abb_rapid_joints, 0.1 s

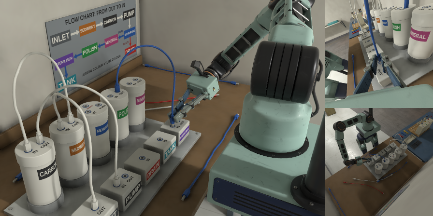R joints 83 75 34 83 10 77 -138, 367 -226 95, 22 88 -41, 97 -25 -2, 14. Torso joints 434. Base. Camera -51 606 626, 43 -77 -48, -87 -50 1
MoveAbsJ [82.9,74.8,34.5,82.9,10.1,77.4,-137.7], vmax, fine, tool0;
g_MoveTo 14.2;
Set_torso [434.5];
Set_base [0.0,0.0,0.0];

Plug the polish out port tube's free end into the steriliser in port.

MoveAbsJ [82.8,75.4,34.3,82.8,9.9,76.9,-137.9], vmax, fine, tool0;
g_MoveTo 0.0;
